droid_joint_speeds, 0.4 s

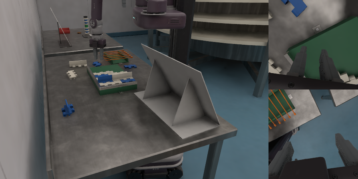R joints 70 16 11 110 0 42 -70, 186 -526 376, 0 0 -100, 0 -100 0, 94. L joints -35 69 0 103 -1 9 104, 375 -32 94, 0 0 -100, -93 36 0, 30. Torso joints 917. Base. Camera 254 1313 520, -7 -89 -44, -100 8 0

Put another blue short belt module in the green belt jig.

[0.00, 0.00, 0.00, 0.00, 0.00, 0.00, 0.01, 0.00, -0.36, 0.40, -0.20, -0.80, -0.03, 0.61, -0.89, 0.68, 0.000, 0.000, 0.000, 0.000]
